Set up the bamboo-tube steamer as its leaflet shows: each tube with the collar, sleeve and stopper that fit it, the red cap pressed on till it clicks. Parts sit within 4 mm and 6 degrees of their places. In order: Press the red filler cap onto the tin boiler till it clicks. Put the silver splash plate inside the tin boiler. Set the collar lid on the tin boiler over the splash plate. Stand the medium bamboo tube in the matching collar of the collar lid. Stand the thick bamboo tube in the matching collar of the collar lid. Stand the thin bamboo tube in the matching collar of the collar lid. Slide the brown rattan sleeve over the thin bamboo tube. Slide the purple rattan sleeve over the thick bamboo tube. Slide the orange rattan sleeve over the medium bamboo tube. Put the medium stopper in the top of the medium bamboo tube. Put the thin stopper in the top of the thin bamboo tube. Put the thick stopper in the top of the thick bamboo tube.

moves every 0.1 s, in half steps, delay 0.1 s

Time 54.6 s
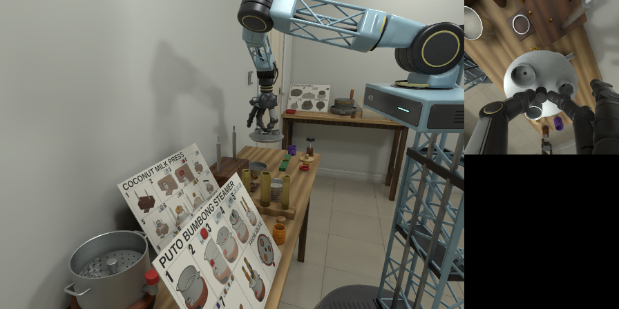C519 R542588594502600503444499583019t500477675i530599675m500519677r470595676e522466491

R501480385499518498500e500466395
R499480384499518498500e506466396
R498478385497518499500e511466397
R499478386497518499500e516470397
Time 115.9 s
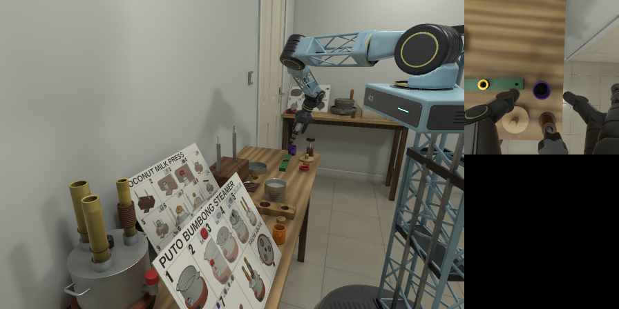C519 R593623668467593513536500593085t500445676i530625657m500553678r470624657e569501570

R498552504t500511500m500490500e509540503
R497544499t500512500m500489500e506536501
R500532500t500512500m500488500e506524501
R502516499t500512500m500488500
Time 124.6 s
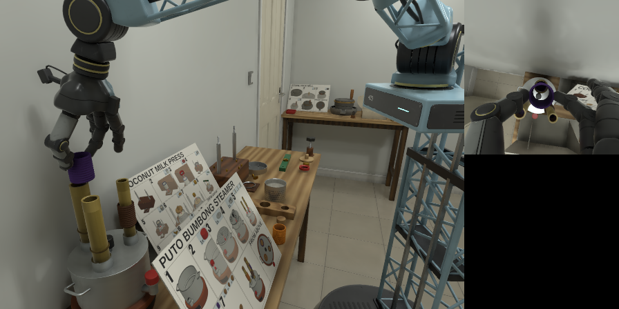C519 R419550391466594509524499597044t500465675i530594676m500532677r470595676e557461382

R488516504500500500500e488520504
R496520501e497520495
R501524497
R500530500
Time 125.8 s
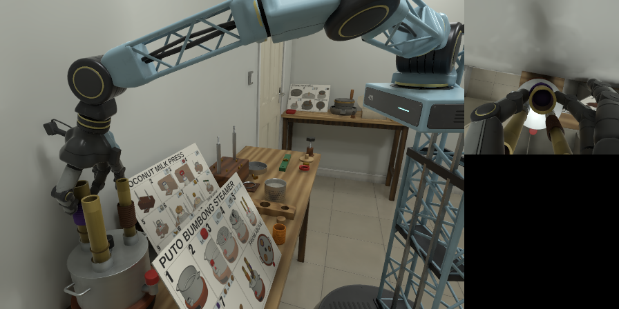C519 R417578392467594509523499597044t500465675i530594676m500532677r470595676e550478383

R501526502
R501510502
hold
hold
R500502500t500507499m500490498
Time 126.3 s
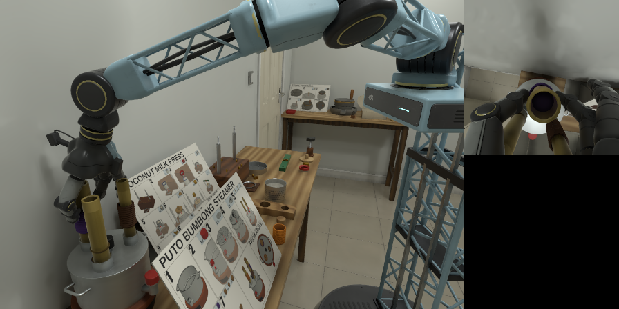C519 R417581392466594509523499597044t500465675i530594676m500532677r470595676e550480383

Rt500500501m500499500
Rt500499500m500501500
hold
R501500502t500499499
R501494502m500501500
R500474500t500495500i500502499m500505500r500502499
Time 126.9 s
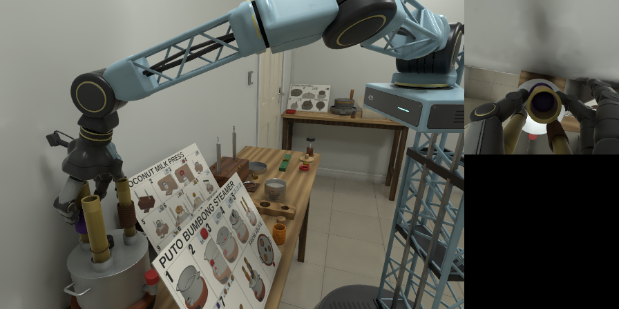C519 R417582392467594509523499597047t500463676i530594676m500534678r470595676e550480383

R500450500t500493500i500515492m500508500r500514492
R500422500t500495500i500520489m500506500r500520489
R505408504500498500500i500517490m500503500r500518490e516448499
R527416518498492501500i500514490r500513491e533428492
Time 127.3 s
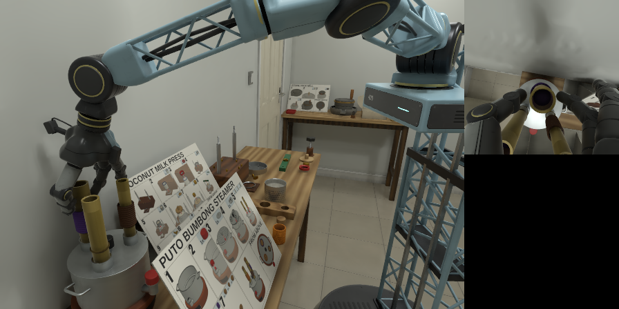C519 R417570392466594509523499597059t500458675i530610668m500540678r470610668e552471383

R554440536499486503500i500512491r500510492
R575460552498482504500i500509493r500508493
R585470560496480505500t500500501i500505496
R591478564498478504500e551386521
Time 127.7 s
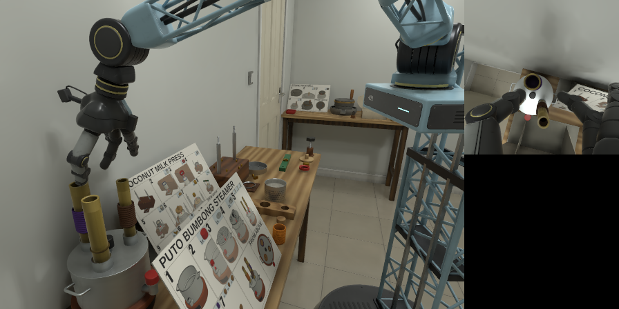C519 R429558399463593503512501599060t500458675i530623658m500541678r470623659e563449383

R592482563498478504500e550408516
R594486561498478504500e545414522
R593490564498478504500e536408545
R593496567501478504500e526406562
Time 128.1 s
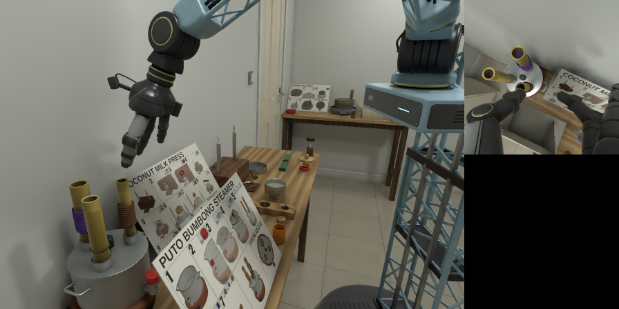C519 R446555410459591496498504600060t500457676i530625657m500541678r470624657e570434387

R590504567502478503500e520418567
R587514559504478502500e511430568
R580522556504478502500e503442571
R575524552501478502500e498458560
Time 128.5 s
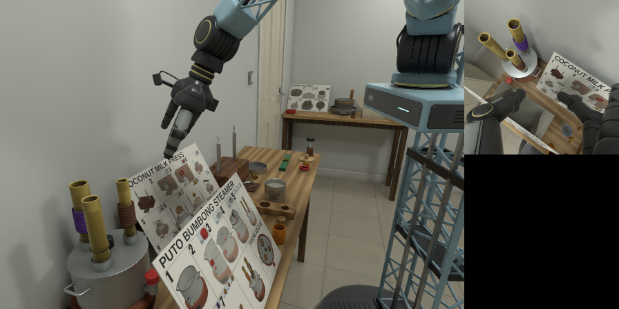C519 R467556425456589489480502598060t500457676i530625657m500541678r470624657e575413405

R569526547498478501500
R565530540498476501500
R567536541496474501500
R574544546494468502500e464518515
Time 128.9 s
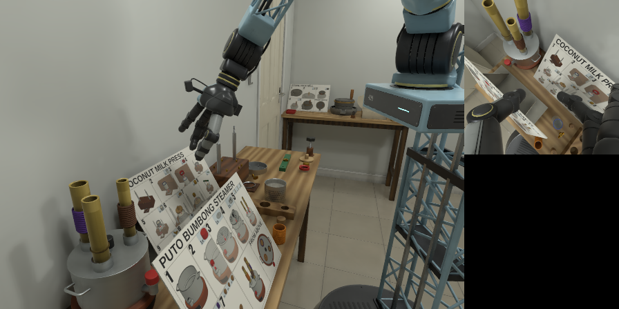C519 R481561434456588481464502593060t500458676i530625657m500541678r470624657e572410411

R580554549494470502500e454532508
R582564545497480502500e450544498
R581570539498488501500e448554492
R579574537e445564487
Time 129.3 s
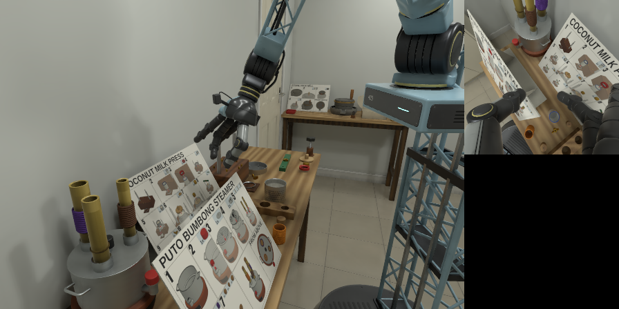C519 R497573443459586471448503585060t500458676i530625657m500541678r470624657e563419411

R577578534500494500500e443576484
R575582528498490501500e435590487
R574584522498484504500
R570584520498476504500
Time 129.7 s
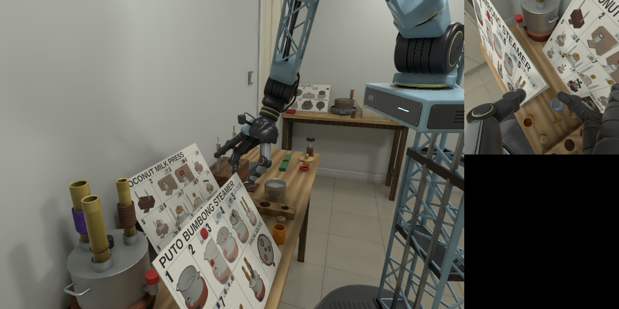C519 R511587449459586469444503583060t500458676i530625657m500541678r470624657e553431409

R569584515496470505500
R570584513496468505500
R568584511496468505500e439636513
R565582509496468505500
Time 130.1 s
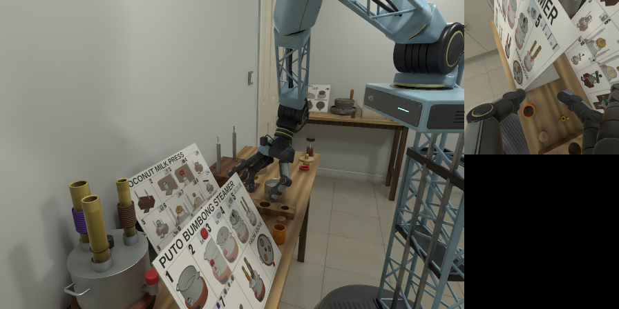C519 R526605452463584460428502570060t500458676i530625657m500541678r470624657e538456410

R559574508496472505500
R545556505496480505500
R531538506497486502500
R516518501
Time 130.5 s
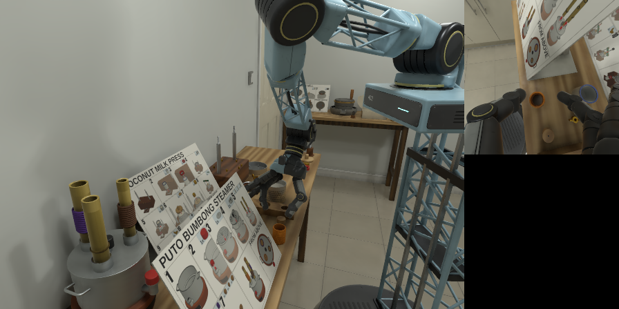C519 R539620454468581451416499554060t500458676i530625657m500541678r470624657e529482414

hold
hold
hold
hold
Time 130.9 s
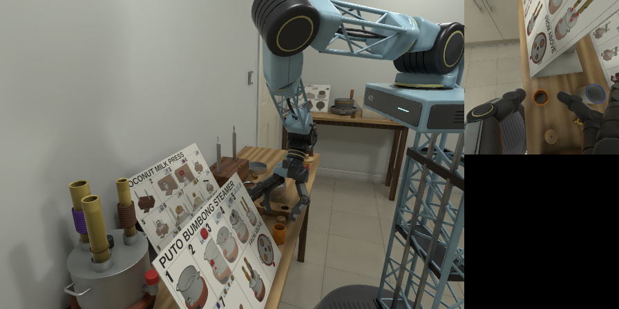C519 R540622454470581450415500552060t500458676i530625657m500541678r470624657e529483414

hold
R500500500
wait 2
R500518500
R498536501e496538501
R499550503
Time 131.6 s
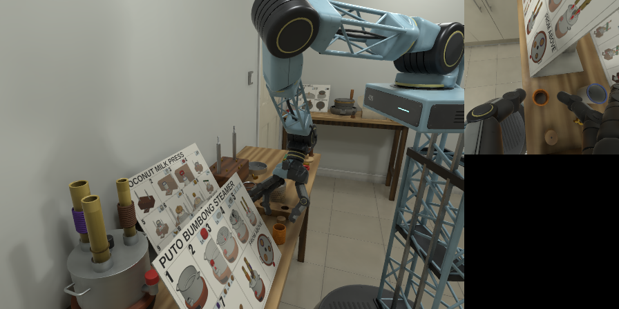C519 R540624454470581450415500552060t500458676i530625657m500541678r470624657e528484414

R503552501
R500546500
R501536502
R500520500
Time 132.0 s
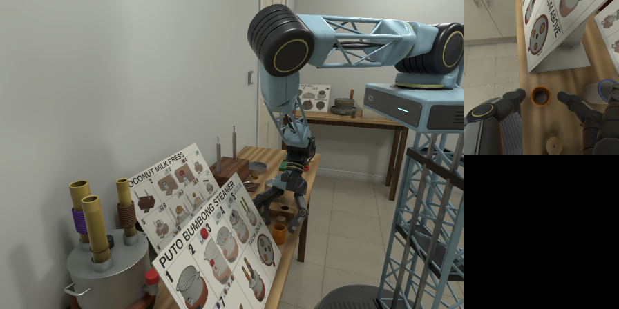C519 R539634454470581450415500552060t500458676i530625657m500541678r470624657e527494416

hold
hold
hold
Rt500510500i500502498m500495501r500502498
hold
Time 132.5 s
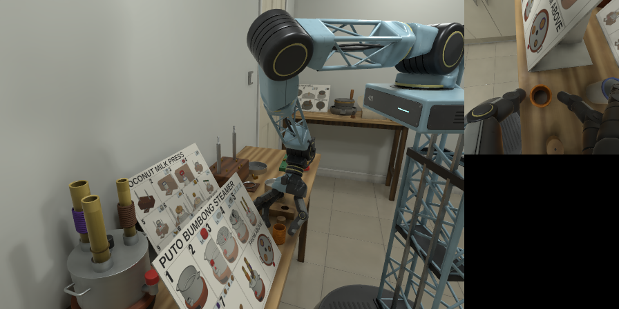C519 R540636454470581450415500552060t500458676i530625657m500541678r470624657e527496416

Rm500491499
Rm500491498
Rm500491498
Rm500492498
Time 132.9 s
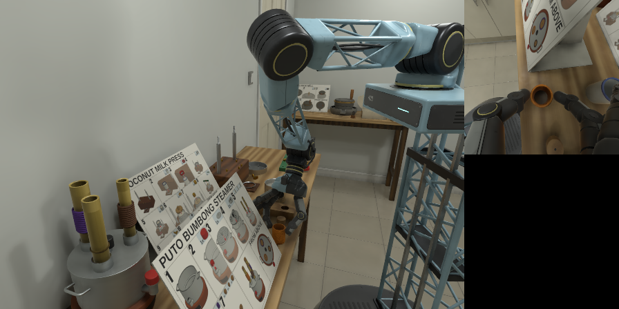C519 R539636454470581450415500552042t500466676i530626655m500532677r470626655e527496416

Rt500501499m500492498
Rt500502499m500492498
Rt500503498
Rt500506498
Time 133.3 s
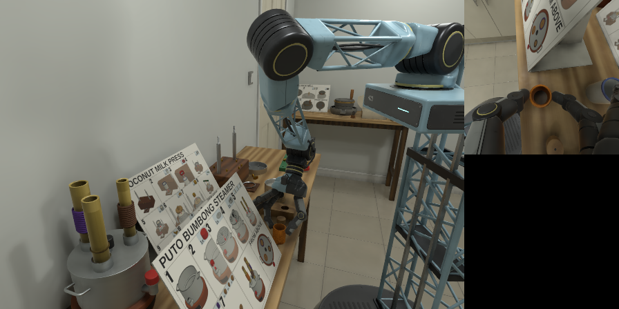C519 R539636454470581450415500552039t500465676i530626655m500528676r470626655e527496416

Rt500507498
Rt500509498
R500496500
R495478503500504500500
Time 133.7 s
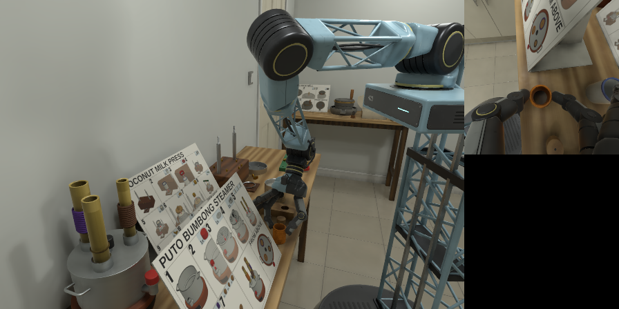C519 R539636454470581450415500552038t500467675i530626655m500528676r470626655e527496416

R486456507500508500500e503456498
R470432513500518500500e507430503
R457416518498526501500e507402507
R448406524501530502500e516386509
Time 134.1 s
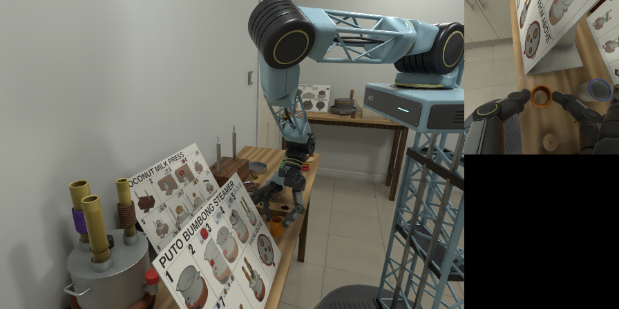C519 R536628455466581452418500557038t500468675i530626655m500529677r470626655e527488416

R447402525501530502500e525378507
R444400522501532502500e535374508
R444400522498532501500e541374506
R444400524498532501500
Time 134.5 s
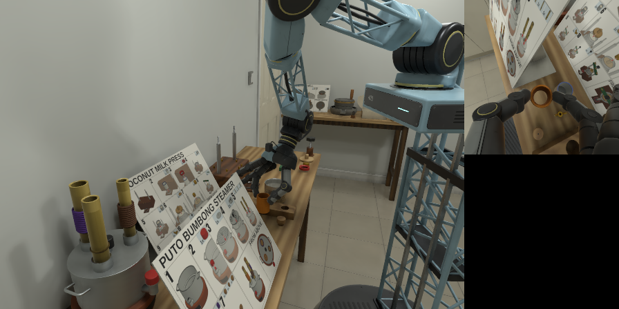C519 R525607460456581461433499574038t500468675i530626655m500529677r470626655e532462418

R444402522501530502500
R443404513501532502500
R443406503501532502500
R441410482499528503500
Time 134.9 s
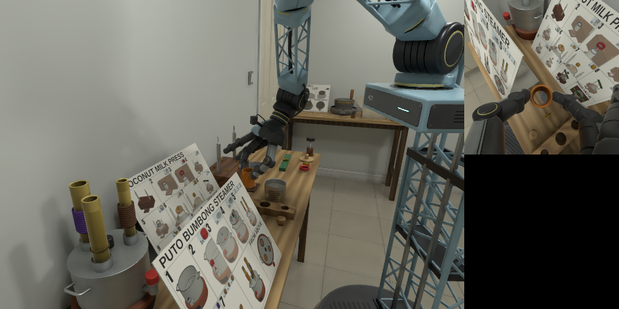C519 R513587465448580472452499588038t500468675i530627655m500529677r470626655e544436419

R439412462498524504500
R442420441498520504500e595418473
R444428427496518505500e593432469
R444434420496518505500e588442476
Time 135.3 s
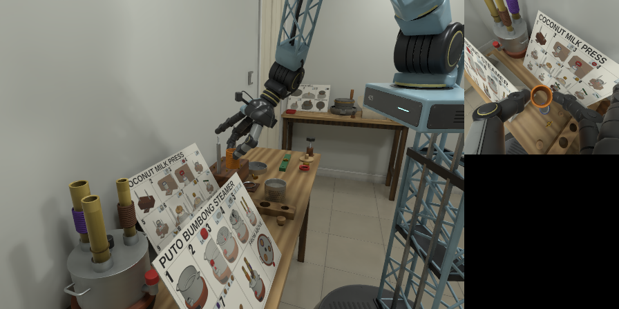C519 R501569458442579480468501595038t500468675i530627655m500529677r470626655e563415416

R444436420496516505500e581450483
R440438420497516507500e571460483
R439446419498518504500
R436460418498522497500
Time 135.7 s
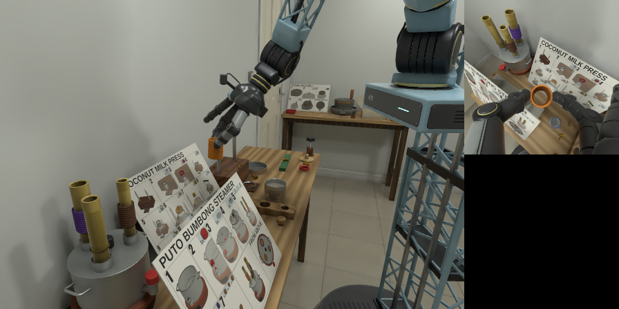C519 R487554440437576486482503598038t500468675i530627655m500529677r470626655e582403412

R432474420499528488500
R433482418501532487500
R434488409502532489500
R444492398501530494500
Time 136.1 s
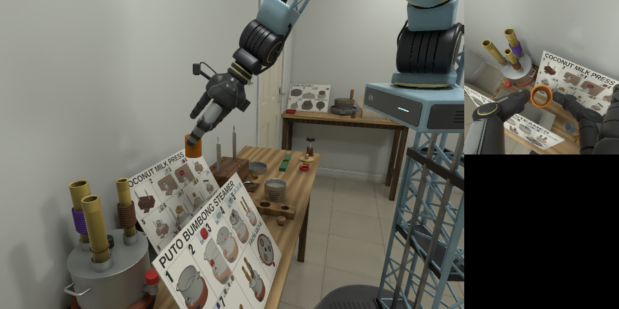C519 R474549423441581498503504600038t500468675i530627655m500529677r470626655e583401414

R449492394502530499500e491532455
R452494392504530502500e486538451
R451492391504530502500e478542457
R446494394504530502500e467550462
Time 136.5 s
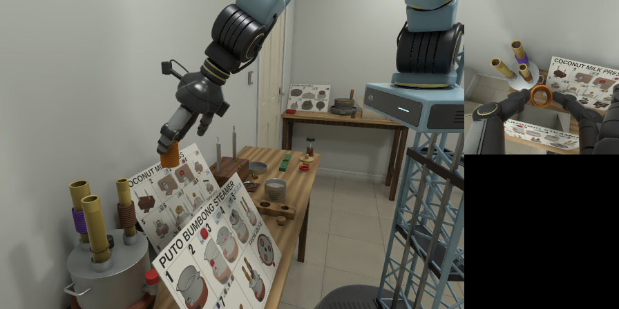C519 R464547403443582511522502598038t500468675i530627655m500529677r470626655e581406408

R445496397503530501500e456558468
R441498405501534502500e445566473
R439498416501536502500e435576477
R438500429501534502500e431582485
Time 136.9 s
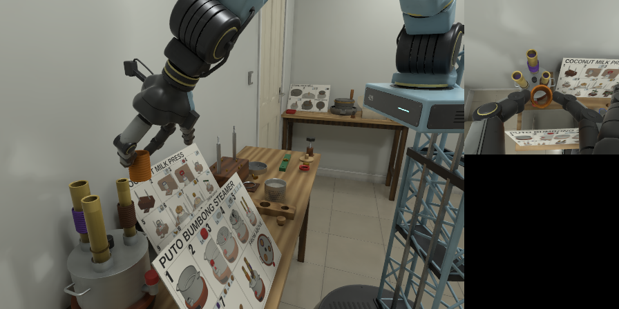C519 R453546382448581526544501590038t500468675i530627655m500529677r470626655e572418401

R439500437500530500500e430586487
R451508454500524500500e439578493
R471518472501514502500e456558496
R485520489499506503500e478534496
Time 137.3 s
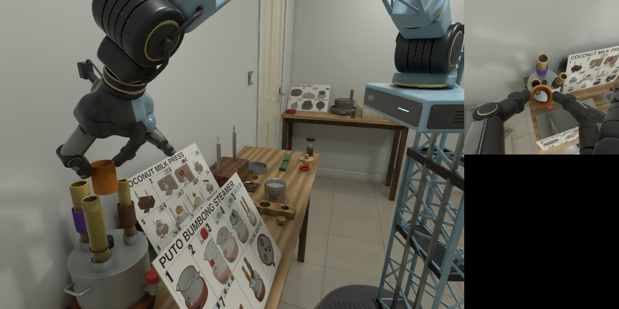C519 R441547368456581538565499576038t500468675i530627655m500529677r470626655e556438398

R495510496
hold
hold
hold
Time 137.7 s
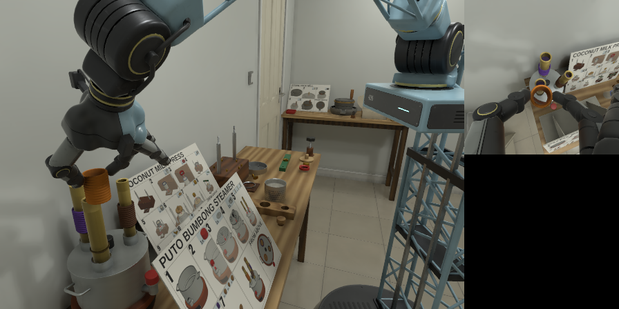C519 R439550367456581539566500575038t500468675i530627655m500529677r470626655e555440398

hold
hold
R501498502
hold
hold
